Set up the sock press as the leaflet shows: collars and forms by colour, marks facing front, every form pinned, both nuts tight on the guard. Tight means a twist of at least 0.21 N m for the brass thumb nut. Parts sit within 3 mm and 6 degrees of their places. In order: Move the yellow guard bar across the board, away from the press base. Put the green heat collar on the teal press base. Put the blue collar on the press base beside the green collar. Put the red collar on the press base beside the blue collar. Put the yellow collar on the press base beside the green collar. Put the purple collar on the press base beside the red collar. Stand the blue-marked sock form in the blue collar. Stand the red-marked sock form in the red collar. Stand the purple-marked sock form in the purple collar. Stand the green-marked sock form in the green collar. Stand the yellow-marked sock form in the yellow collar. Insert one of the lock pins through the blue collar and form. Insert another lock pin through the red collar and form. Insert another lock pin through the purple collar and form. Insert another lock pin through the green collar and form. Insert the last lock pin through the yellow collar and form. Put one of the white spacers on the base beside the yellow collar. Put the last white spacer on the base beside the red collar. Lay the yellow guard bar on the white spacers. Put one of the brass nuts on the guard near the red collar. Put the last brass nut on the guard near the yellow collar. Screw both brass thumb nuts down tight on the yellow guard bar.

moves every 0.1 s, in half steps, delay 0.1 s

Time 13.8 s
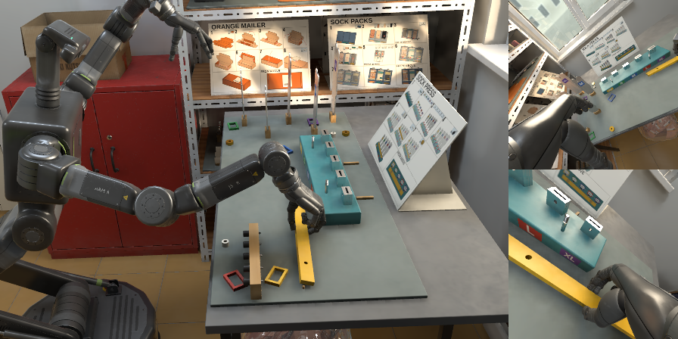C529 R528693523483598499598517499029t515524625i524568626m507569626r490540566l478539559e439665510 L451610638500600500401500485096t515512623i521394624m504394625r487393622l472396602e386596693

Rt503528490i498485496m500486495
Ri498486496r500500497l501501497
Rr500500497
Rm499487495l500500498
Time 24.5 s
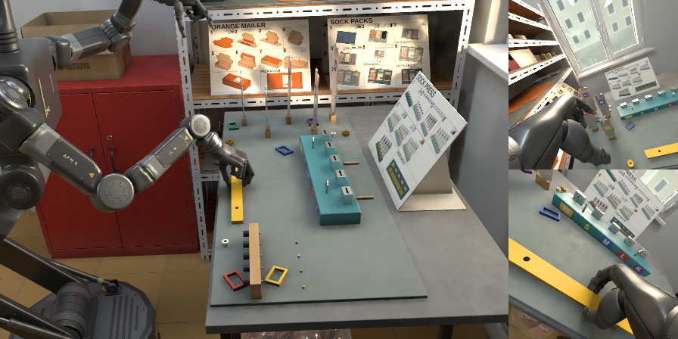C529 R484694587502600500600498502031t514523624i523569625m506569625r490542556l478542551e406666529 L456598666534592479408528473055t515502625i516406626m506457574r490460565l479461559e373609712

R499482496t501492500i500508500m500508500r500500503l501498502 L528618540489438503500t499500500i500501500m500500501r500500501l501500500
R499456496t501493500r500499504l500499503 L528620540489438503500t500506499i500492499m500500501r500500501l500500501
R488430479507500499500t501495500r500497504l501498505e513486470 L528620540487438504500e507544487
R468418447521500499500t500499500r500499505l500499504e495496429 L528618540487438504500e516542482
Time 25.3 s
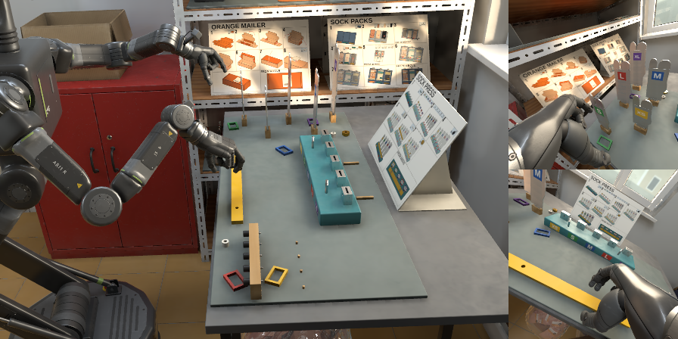C529 R476675575504598518600496501046t515516624i523577625m506577626r490541563l478540557e403666514 L467641682542591493451516414056t515502625i515405626m506457574r490460566l478461560e374627708

R470460451521500502500r500500502 L531620543490438504500e542546451
Rl501500501 L532620544489438503500e545540445
L529616541489440503500e545538443
L526614539489444503500e545536437
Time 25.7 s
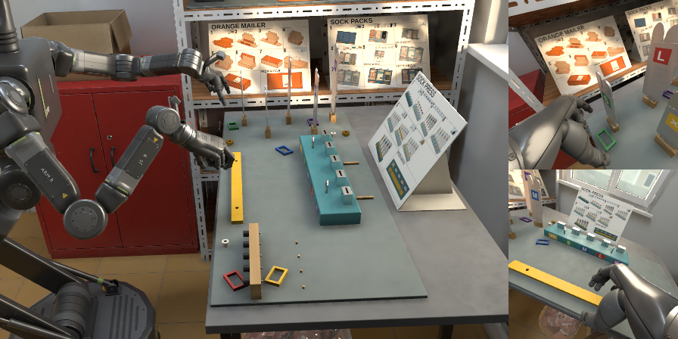C529 R470667565504594533600496501046t515516624i523577625m506577626r490540566l479540559e397668504 L473666692540592504494507400056t515502625i515405626m506457574r490460566l478461560e381637700

Rl500499501 L519602529491456503500e536530445
L510582516
L501554504
R496496499 L497526500500498500500
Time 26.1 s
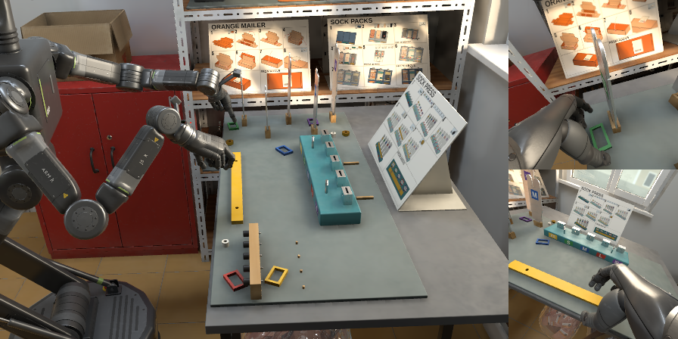C529 R470667565503594533600496501046t515516624i523577625m506577626r490540566l479539560e397668504 L477685697536593509518502402056t515502625i515405626m506457574r490460566l478461560e388643690

hold
hold
hold
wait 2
L500496500
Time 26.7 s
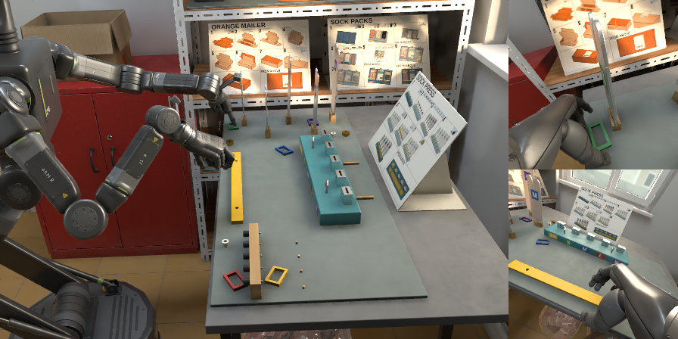C529 R470667565503594533600496501046t515516624i523577625m506577626r490540566l479539560e397668504 L477687697536593509519502402056t515502625i515405626m506457574r490460566l478461560e388644689

R499500501 L501496499
hold
hold
hold
L497508500t500499500i500502500
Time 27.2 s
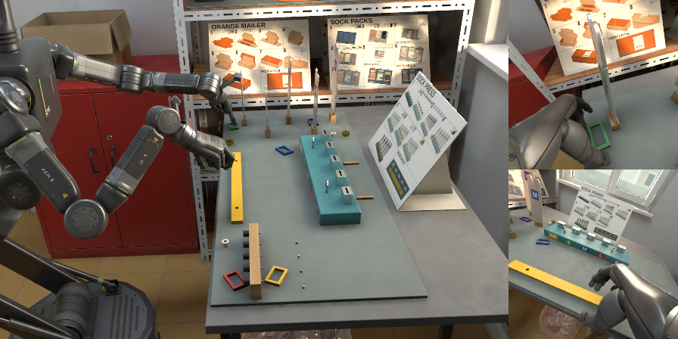C529 R470667565503594533600496501046t515516624i523577625m506577626r490540566l479539560e397668504 L477687697536593509519502402056t515502625i515405626m506457574r490460566l478461560e388644688

L494520500t500493500i500508500
L494530500499500499500t500489500i500511500
L494530500t500490500i500511500
L497524500t500490500i500511500
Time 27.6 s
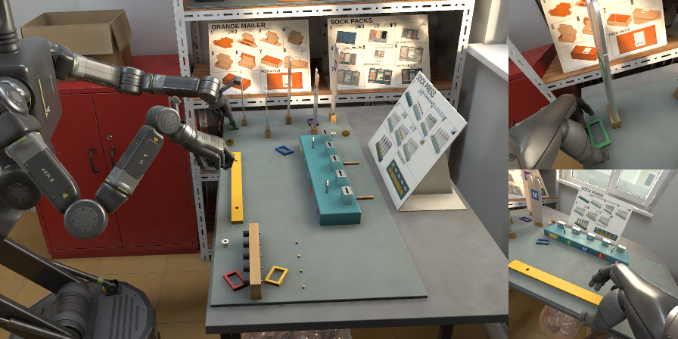C529 R470667565503594533600496501046t515516624i523577625m506577626r490540566l479539560e397668504 L477691697537593508519501402043t515494625i515414626m506457574r490460566l478461560e388645688

L497516500t500491500i500506500
Lt500492500i500505500
Lt500499500
Lt500494499i501510499m500500498r500500498l501500498
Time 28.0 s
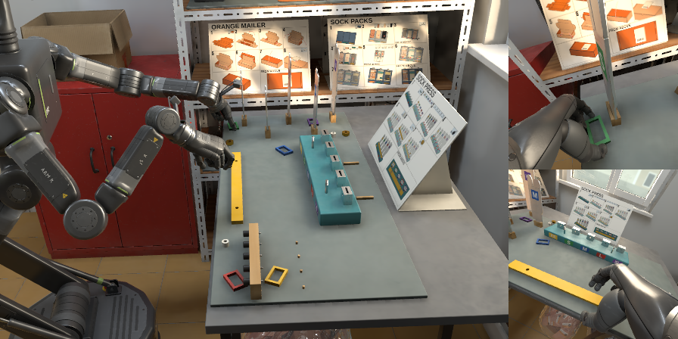C529 R470667565503594533600496501046t515516624i523577625m506577626r490540566l479539560e397668504 L477694697537592508519501402034t516488625i515420626m506457574r490460566l478461560e387647687

Lt500488498i501516497m500500497r500500497
L499504499t500485498m500500497l501500497
Lt500482498i501516497m500500497r500500497l501500497
Lm500500497r500500497
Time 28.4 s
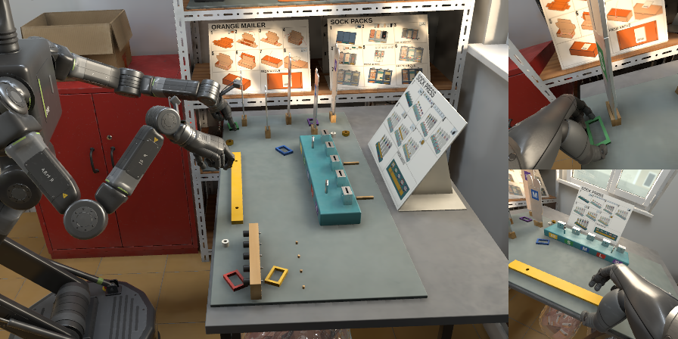C529 R470667565503594533600496501046t515516624i523577625m506577626r490540566l479539560e397668504 L477694697537592508519501402033t516489624i515423625m506457571r490460563l479461557e387647687

Lt500483498m500500497r500500497l501500498
Lm500500497r500500497l500500498
hold
Lm500500497r500499497l500500498
L499486499
L497456497501502501500m500500497l500499498
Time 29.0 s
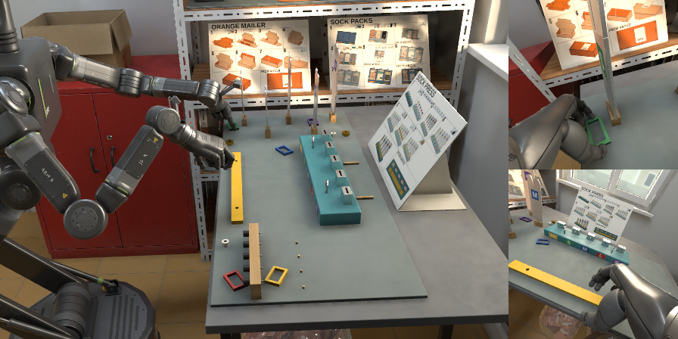C529 R470667565503594533600496501046t515516624i523577625m506577626r490540566l479539560e397668504 L477694697537592508519501402033t516488624i515423625m506456567r490460559l479461554e387647687

L499422479503510500500
R496496499 L499396448503522500500t501482498m500499498r499499499e504468518
L504388418503532500500e508464514
L510384407503538500500m500499499r500499499l500499499e520460506
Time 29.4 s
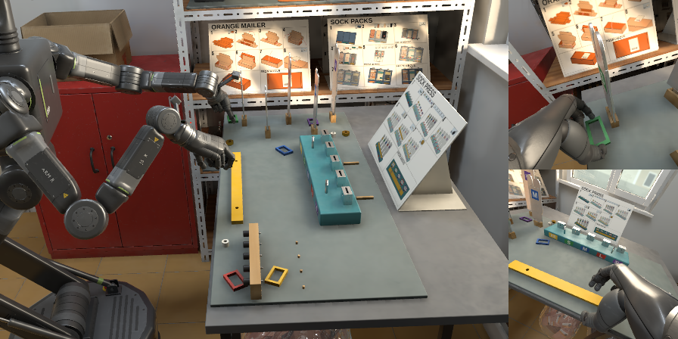C529 R470667565503594533600496501046t515516624i523577625m506577626r490540566l479539560e397668504 L477683693537593506513502401033t515488624i515423625m506456564r490459557l479460552e387644690

L514384403500542500500e525460498
L518384404499544501500e530458491
L518382407499544501500r499499499l500499500e533454488
L518384407500546500500e534452484
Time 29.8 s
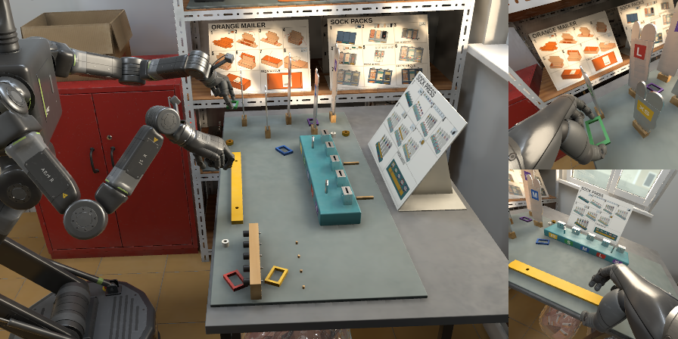C529 R470667565503594533600496501046t515516624i523577625m506577626r490540566l479539560e397668504 L479661675538593497487503401034t515488624i515423625m506455563r490458556l478459551e391636690

L517386408500546500500e534450481
L514388411499546499500e534448478
L512402421499540501500
L508422436499532501500
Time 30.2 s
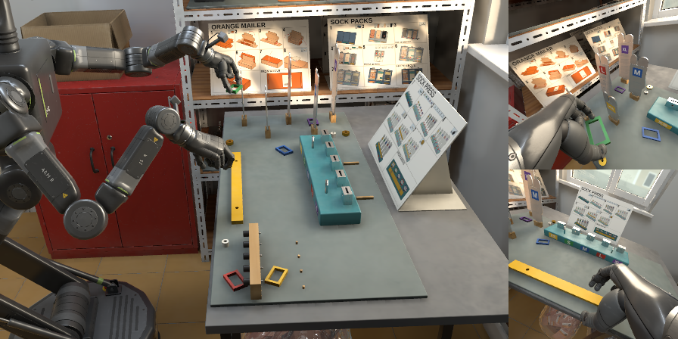C529 R470667565503594533600496501046t515516624i523577625m506577626r490540566l479539560e397668504 L483640657535593486458503409034t515488624i515423625m506455563r489457556l478458551e398626686

L505450456499522501500
L500474480
L499492496499504499500
L499498501
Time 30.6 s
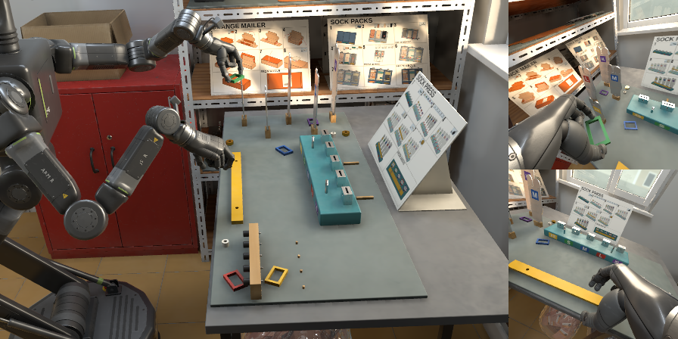C529 R470667565503594533600496501046t515516624i523577625m506577626r490540566l479539560e397668504 L484629647532593480444502417034t515488624i515423625m506455563r489457556l478458551e402621683

hold
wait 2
L497498500
L496500501
hold
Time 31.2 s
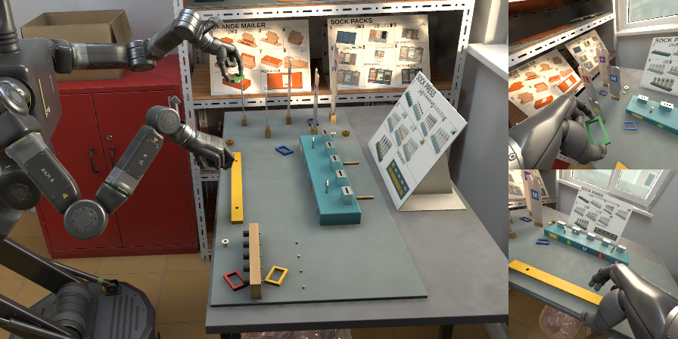C529 R470667565503594533600496501046t515516624i523577625m506577626r490540566l479539560e397668504 L484629647532593480444502417034t515488624i515423625m506455563r489457556l478458551e402621683

hold
hold
hold
B506499497
B517496491
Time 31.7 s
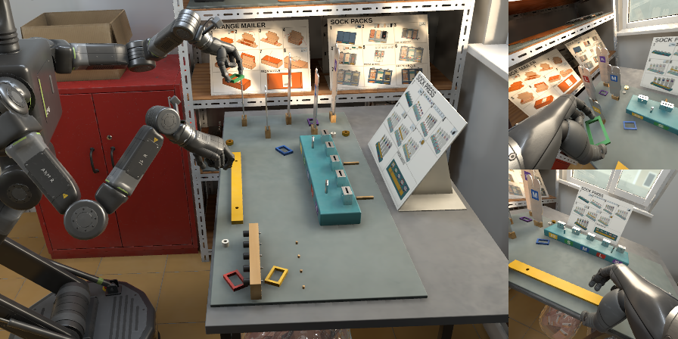C529 R470667565503594533600496501046t515516624i523577625m506577626r490540566l479539560e397668504 L484629647532593480444502417034t515488624i515423625m506455563r489457556l478458551e401621683

B530493483
B540490477
B550487472
B556486470
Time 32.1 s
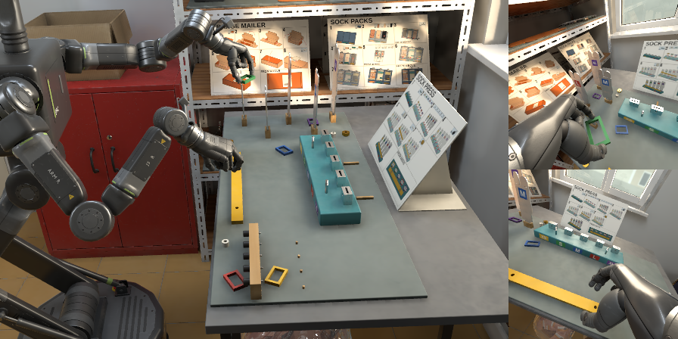C529 R476666560505594532600495498046t515516624i523577625m506577626r490540566l479539560e404668501 L493629642532592479441502419034t515488624i515423625m506455563r489457556l478458551e416621680

B558485468
B559485467
B557485468
B551487472
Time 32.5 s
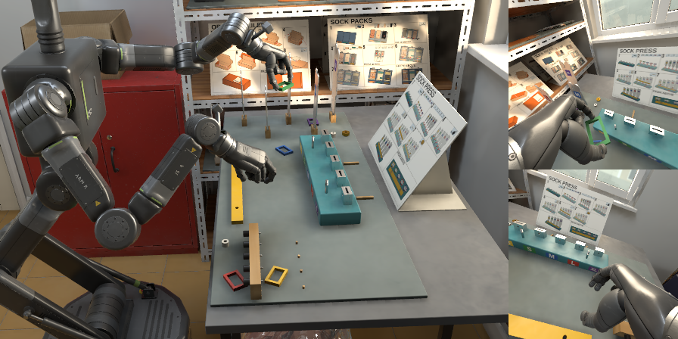C529 R501667543508594532599496488046t515516624i523577625m506577626r490540566l479539560e421668492 L526630623529593476433501426034t515488624i515423625m506455563r489457556l478458551e448621669

B543489476
B532493482
B521495488
hold
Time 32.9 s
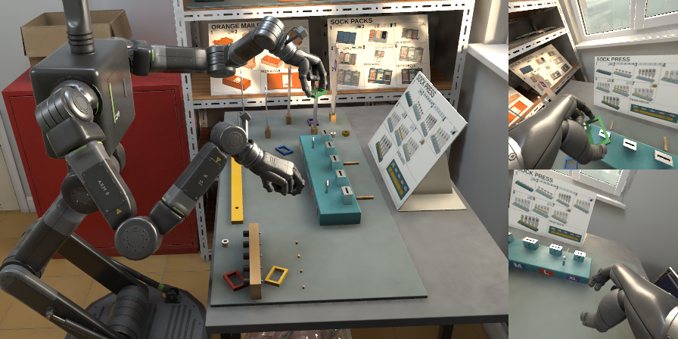C529 R517667529510594532598496481046t515516624i523577625m506577626r490540566l479539560e432668484 L547630607527593474428502430034t515488624i515423625m506455563r489457556l478458551e473621659

L493494504
hold
hold
hold
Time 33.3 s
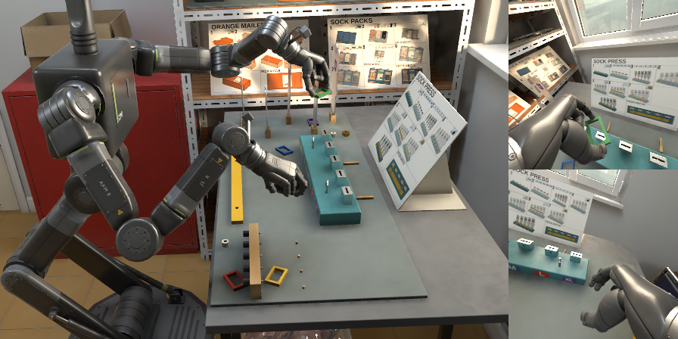C529 R517667528510594531598496480046t515516624i523577625m506577626r490540566l479539560e433668483 L548629606527593474428502431034t515488624i515423625m506455563r489457556l478458551e475621658

hold
hold
hold
hold
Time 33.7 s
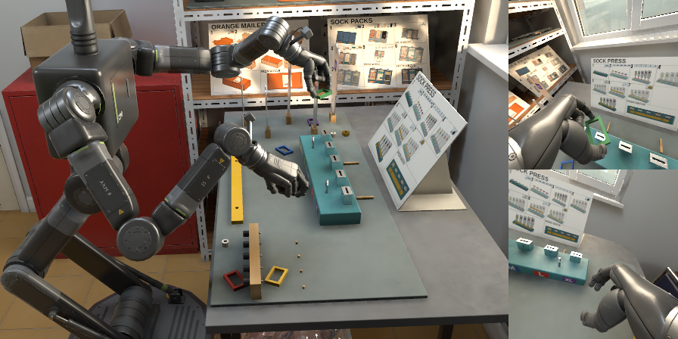C529 R518667528510594531598496480046t515516624i523577625m506577626r490540566l479539560e434668483 L549629605527593474428501431034t515488624i515423625m506455563r489457556l478458551e476621658

hold
hold
L500502500500498500500
L506516503500488500500
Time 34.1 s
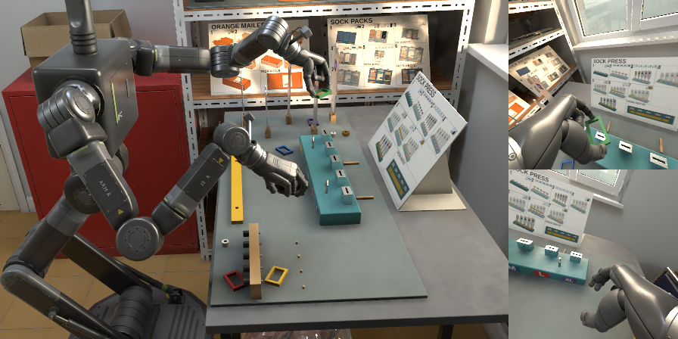C529 R518667528510594531598496480046t515516624i523577625m506577626r490540566l479539560e434668483 L549629606527593474428502431034t515488624i515423625m506455563r489457556l478458551e475621658

L513536507500474497500
L517560514500458497500
L520580520497446497500
L519590526499440499500
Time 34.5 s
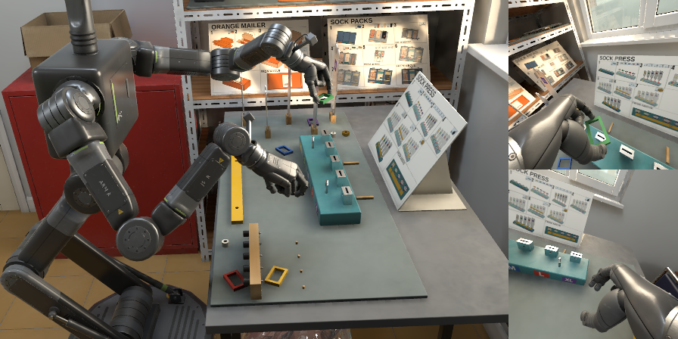C529 R518667528510594531598496480046t515516624i523577625m506577626r490540566l479539560e434668483 L551635607531592478438502421034t515488624i515423625m506455563r489457556l478458551e476624655

L518594530499438499500
L517592529499438499500e504526446
L515594524499440501500e505522436
L513592516499448501500e504518435
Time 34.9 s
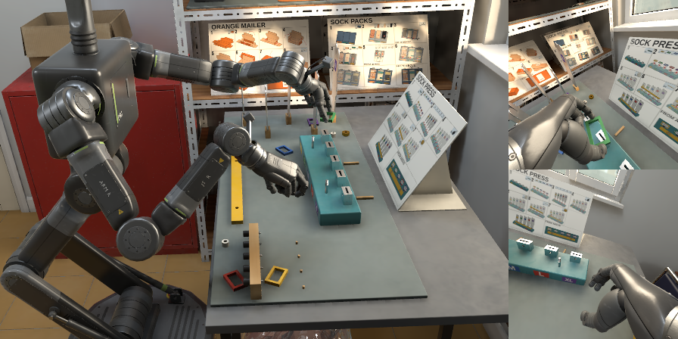C529 R518667528510594531598496480046t515516624i523577625m506577626r490540566l479539560e434668483 L555653612538592490474501404034t515488624i515423625m506455563r489457556l478458551e476631646

L508588509500458503500e501518438
L504572504501476501500
L500556503501490501500
L497532503
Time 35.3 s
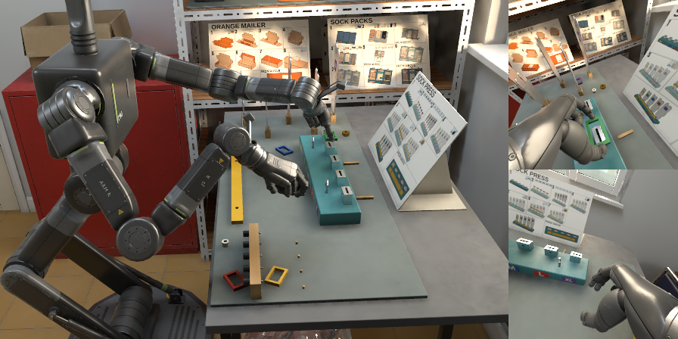C529 R518667528510594531598496480046t515516624i523577625m506577626r490540566l479539560e434668483 L558668615538592500500500400034t515488624i515423625m506455563r489457556l478458551e477634635

hold
hold
L499498501
hold
L499498504499500499500
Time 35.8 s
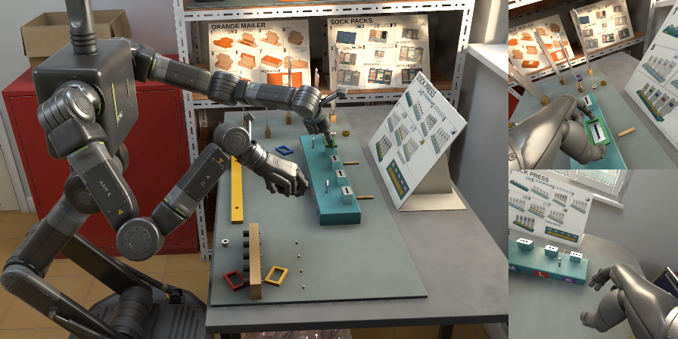C529 R518667528510594531598496480046t515516624i523577625m506577626r490540566l479539560e434668483 L558674615538593502503501400034t515488624i515423625m506455563r489457556l478458551e476636634

L498498507497498497500
L498500510
L497502506
L497504503
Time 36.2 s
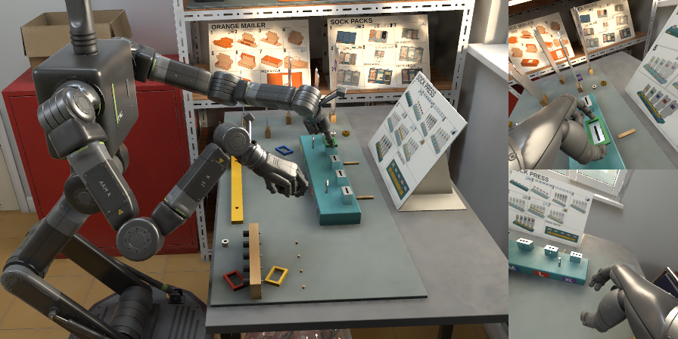C529 R518667528510594531598496480046t515516624i523577625m506577626r490540566l479539560e434668483 L558675616539592501504500400034t515488624i515423625m506455563r489457556l478458551e476636635

L497506500
L499512501
L499524499
L499532501
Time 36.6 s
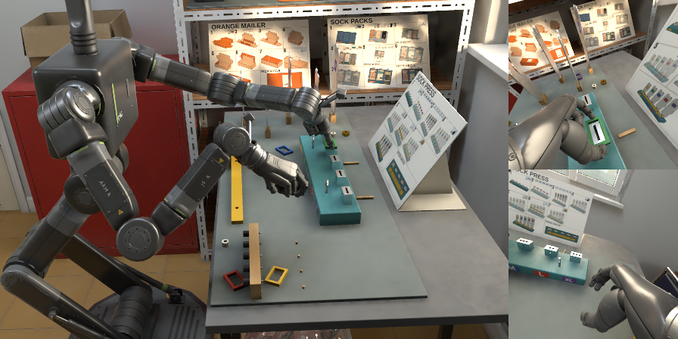C529 R518667528510594531598496480046t515516624i523577625m506577626r490540566l479539560e434668483 L558677616539592501503500400034t515488624i515423625m506455563r489457556l478458551e475637635

L499534501
L499528501
L499518501
L499508501
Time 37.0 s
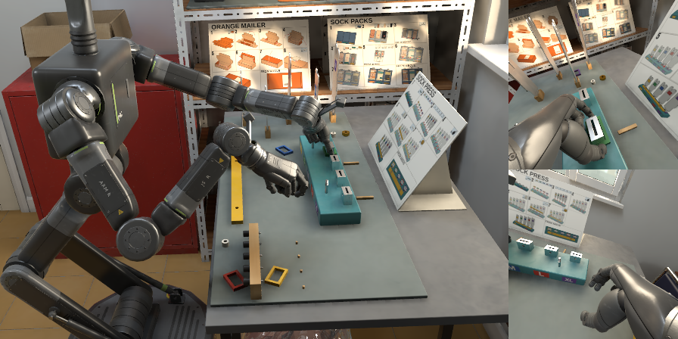C529 R518667528510594531598496480046t515516624i523577625m506577626r490540566l479539560e434668483 L558682616539592501503500400034t515488624i515423625m506455563r489457556l478458551e474640634

hold
hold
hold
Lt501491499i501508499
L499498501500502500500t501500500i500501500
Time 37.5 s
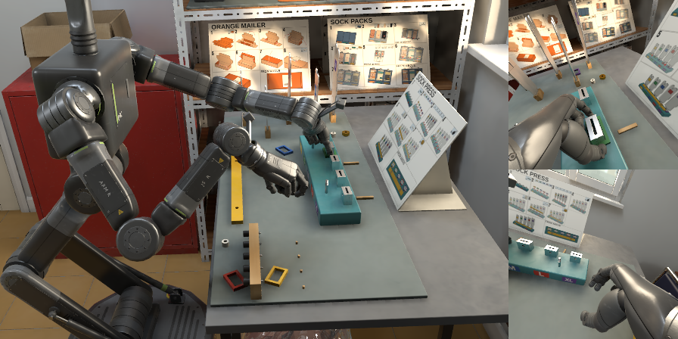C529 R518667528510594531598496480046t515516624i523577625m506577626r490540566l479539560e434668483 L558684616539592501503500400034t515488624i515423625m506455563r489457556l478458551e474640634

Lt500501500i500499500
Lt500502500i500499500
Lt500502500i500498500
L499492501t500502500i500498500
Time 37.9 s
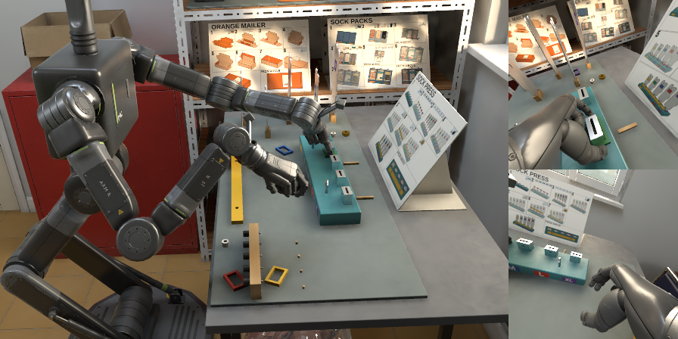C529 R518667528510594531598496480046t515516624i523577625m506577626r490540566l479539560e434668483 L558684616539592501502500400037t515490624i515421625m506455563r489457556l478458551e474640634

L499468501t500507500i500490500m500501504r500501504l501502502
L499442501t500511500i500485500m500501506r500501503l500501503
L497428503507508502500m500500506r500502507l501502505
L494430506514518503500t500505500m500500506r500501504e510472524
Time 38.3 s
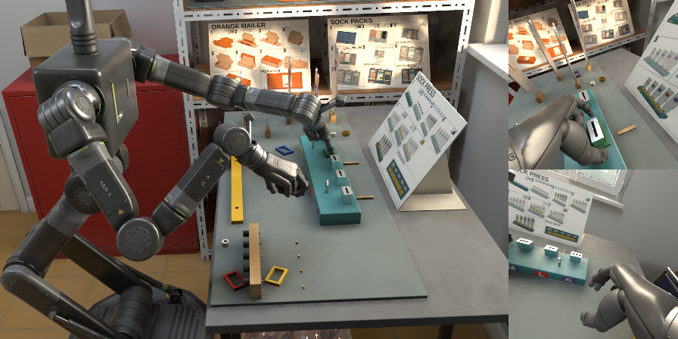C529 R518667528510594531598496480046t515516624i523577625m506577626r490540566l479539560e434668483 L558679616539592501503500400048t515497624i515412625m506456566r490458558l478459553e475639635

L491444508524532505500m500500506
L489460511532542508500r500500502l500500502
L484476515537548509500
L483478517538550508500r500500502l500500502
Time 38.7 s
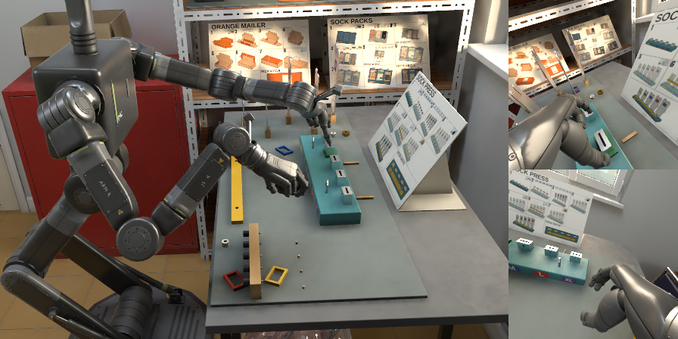C529 R518667528510594531598496480046t515516624i523577625m506577626r490540566l479539560e434668483 L557668617537593507485513402056t515502624i515405625m506456573r490459563l478460557e476635641

L477484519538550508500r500500502
L473488518539548509500l501500501
L469492519539548509500l501500501e485486568
L469496519538548508500r500500501e482482568
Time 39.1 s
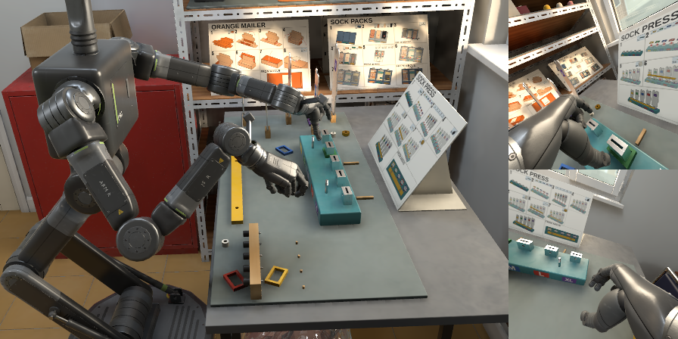C529 R518667528510594531598496480046t515516624i523577625m506577626r490540566l479539560e434668483 L553665621536591519454535418056t515502624i515405625m506456574r490460565l478461559e473635653

L467498521538548508500
L464500521539548509500
L462502521539546509500
L460506519539546509500
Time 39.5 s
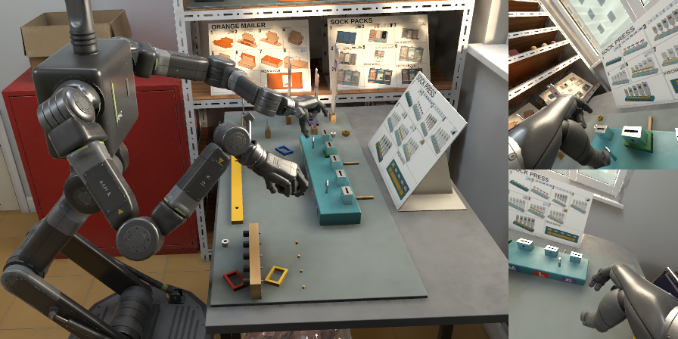C529 R518667528510594531598496480046t515516624i523577625m506577626r490540566l479539560e434668483 L547665625539587530430549448056t515502624i515405625m506456574r490460566l479461559e469631666

L460508519539546509500
L460510519538546510500e467474563
L459510521538546510500e464472560
L457512519538546510500e461474557
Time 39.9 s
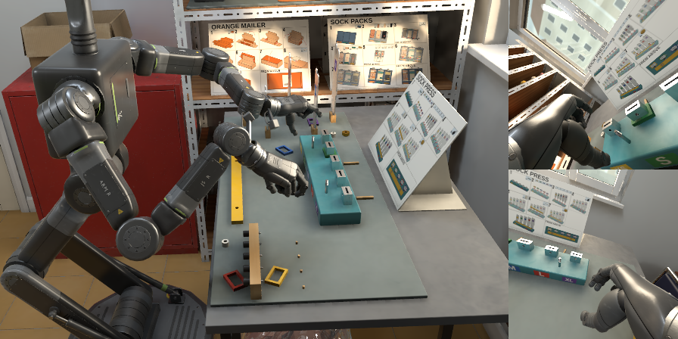C529 R518667528510594531598496480046t515516624i523577625m506577626r490540566l479539560e434668483 L540666629545580540417554485056t515502624i515405625m506456574r490460566l479461559e463628677

L459514518539548509500e457476556
L459518518541548510500e457476553
L462520518539546512500e457474550
L463522519539546512500e456476546
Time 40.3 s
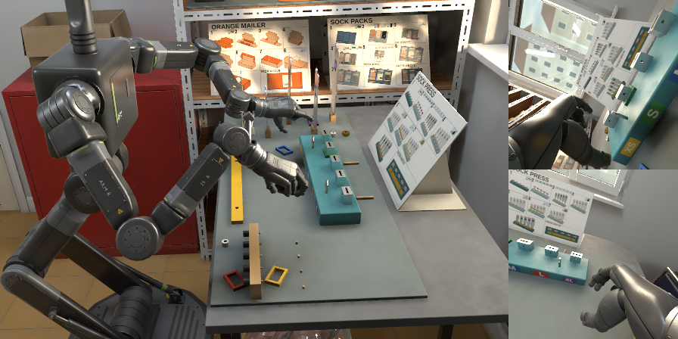C529 R518667528510594531598496480046t515516624i523577625m506577626r490540566l479539560e434668483 L533669633553572545415547525056t515502624i515405625m506456574r490460566l479461559e456623688

L463524519538546510500e454474545
L466526519538546510500e456480538
L469528519539546512500e457478536
L473532521539546512500e460478531
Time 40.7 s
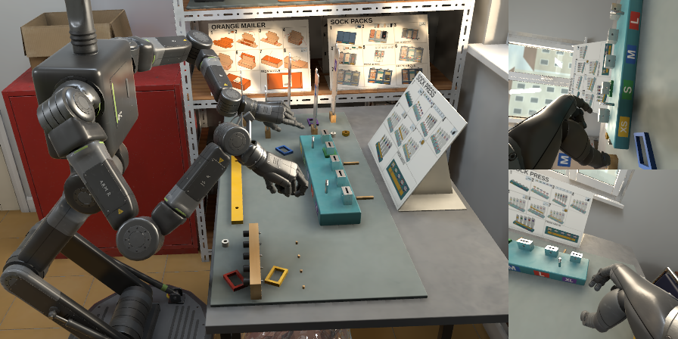C529 R518667528510594531598496480046t515516624i523577625m506577626r490540566l479539560e434668483 L527674637562564545425530559056t515502624i515405625m506456574r490460566l479461559e448619696

L477536522539544512500
L481542521535540510500
L488552514524528507500
L493556507511514506500
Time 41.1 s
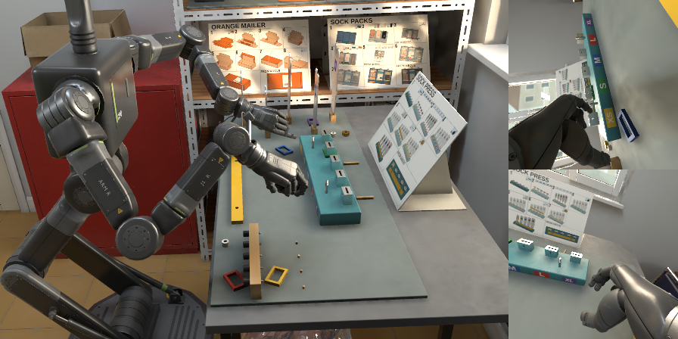C529 R518667528510594531598496480046t515516624i523577625m506577626r490540566l479539560e434668483 L523679640569558543442509581056t515502624i515405625m506456574r490460566l479461559e442615701

L497540500
hold
hold
hold
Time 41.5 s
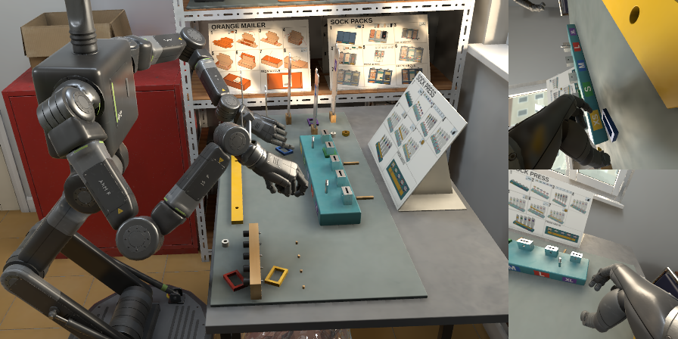C529 R518667528510594531598496480046t515516624i523577625m506577626r490540566l479539560e434668483 L522688642571558541450500587056t515502624i515405625m506456574r490460566l479461559e442618700

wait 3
L501496499
hold
hold
L499498499
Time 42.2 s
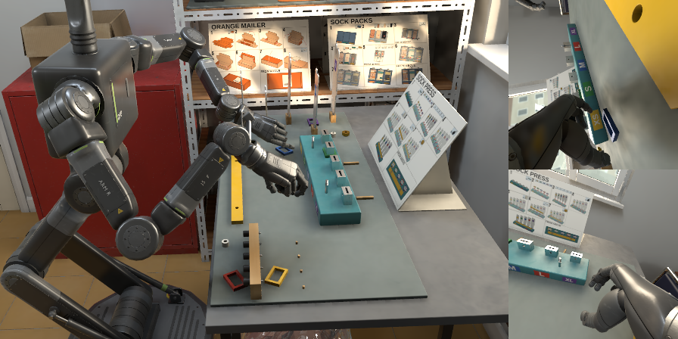C529 R518667528510594531598496480046t515516624i523577625m506577626r490540566l479539560e434668483 L522688642571558541450501587056t515502624i515405625m506456574r490460566l479461559e442618700

hold
L499500499t500497500i500504500
L497508497t500491500i500509500
L497520497501500499500t500488500i500513500
L497526497t500488500i500513500
L497528497t500489500i500511500
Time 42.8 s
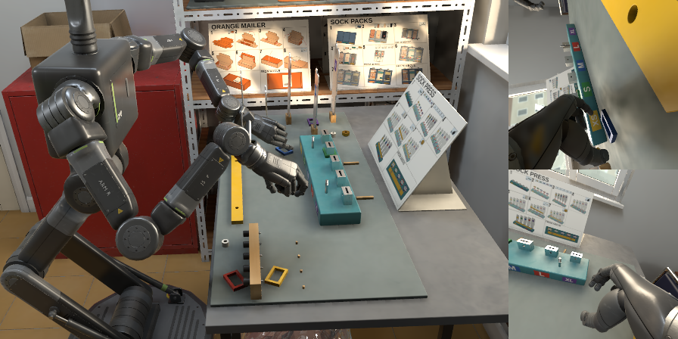C529 R518667528510594531598496480046t515516624i523577625m506577626r490540566l479539560e434668483 L522690641571557541450501586044t515494624i515414625m506456574r490460566l479461559e442619700

L497522497t500491500i500505500
L499518499t500498500i500503500
Lt502500500i501503500
L497508500t503495499i501508499m500500498r500500498l500500499
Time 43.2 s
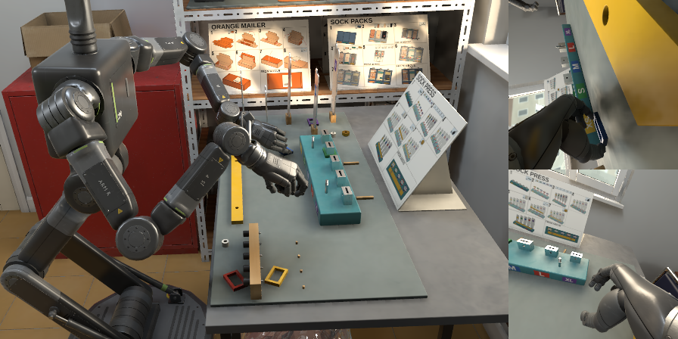C529 R517667528510594531598496480046t515516624i523577625m506577626r490540566l479539560e434668483 L522694641571557541450501586031t513486624i514423625m506456574r490460566l479461559e443621699

Lt505493499i502509499m500500497r500500497l500500497
Lt505490500i502511499m500500497
Lt505489500i502512499m500500497r500500497l501500497
hold
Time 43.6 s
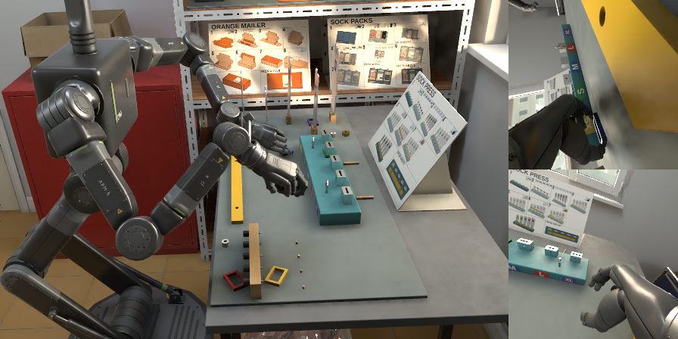C529 R518667528510594531598496480046t515516624i523577625m506577626r490540566l479539560e434668483 L522694641572556541450501587032t512487624i514423625m506456572r490460564l478461558e443622698

Lt505487499i502514498m500500497r500500497l501499498
hold
Lm500500497r500499497l500500498
hold
Lt506488499m500500497r500499498l500499498
